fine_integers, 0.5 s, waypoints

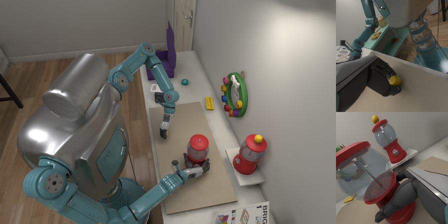R 480 170 81, -10 95 -31, 99 7 -13, 96, tips 15 -12 123, 21 106 124, 4 106 125. L 273 298 44, 0 0 -100, -6 100 0, 28, tips 15 -23 125, 21 -66 126, 4 -66 125. Base. Camera 499 -402 1051, -19 64 -75, 96 29 0
48044,16967,8080,-14248,-13806,-8858,9600,1505,-1203,12307,2121,10565,12424,406,10634,12532,27311,29781,4356,-962,31376,2,2774,1533,-2331,12485,2104,-6586,12623,399,-6625,12539,0,0,0

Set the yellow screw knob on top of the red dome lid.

48047,16968,8078,-14248,-13806,-8858,9600,1500,-1198,12309,2123,10560,12426,403,10630,12534,27310,29782,4348,-960,31376,3,1044,1684,-3989,12088,2111,-5390,12275,393,-6154,12376,-9,17,0
